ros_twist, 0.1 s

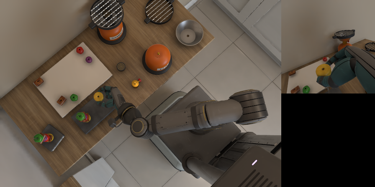R 378 265 203, 58 58 -57, 71 -71 0, 18, tips 13 18 104, 12 59 105, 6 38 53. Base. Camera 182 243 1084, 12 -11 -99, -66 -75 0

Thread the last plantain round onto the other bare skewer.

twist: {linear: {x: 0.000, y: 0.004, z: -0.014}, angular: {x: 0.00, y: 0.00, z: 0.00}}
gripper: {position: 0.003}
thumb: {thumb_x: 0.000, thumb_y: 0.000, thumb_z: 0.000}
index: {index_x: 0.000, index_y: 0.000, index_z: 0.000}
middle: {middle_x: 0.000, middle_y: 0.000, middle_z: 0.000}
cmd_vel: {linear: {x: 0.000, y: 0.000}, angular: {z: 0.00}}
